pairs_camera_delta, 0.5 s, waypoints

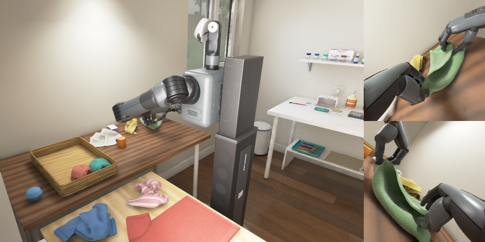R -193 -24 1719, -59 77 22, -80 -53 -29, 29, tips 17 24 123, 26 69 125, 6 70 124, -14 68 121. L -211 13 1536, -2 93 36, 77 25 -59, 0, tips 19 -43 122, 25 -59 125, 6 -55 123, -13 -52 121. Base. Camera 1378, 2 -93 -36

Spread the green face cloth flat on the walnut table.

R: position x=-3 y=+1 z=+1 rotation rx=-0.1 ry=-1.0 rz=+2.6 grip=-13 thumb thumb_x=+0 thumb_y=+7 thumb_z=+0 index index_x=+0 index_y=-8 index_z=+0 middle middle_x=+0 middle_y=-8 middle_z=+0 ring ring_x=+0 ring_y=-8 ring_z=+0 | L: position x=+0 y=+0 z=+0 thumb thumb_x=+0 thumb_y=-12 thumb_z=-5 index index_x=-1 index_y=+11 index_z=-4 middle middle_x=+0 middle_y=+3 middle_z=-1 ring ring_x=+0 ring_y=-1 ring_z=+0 | base forward=+0 left=+0 turn_left=-0.1
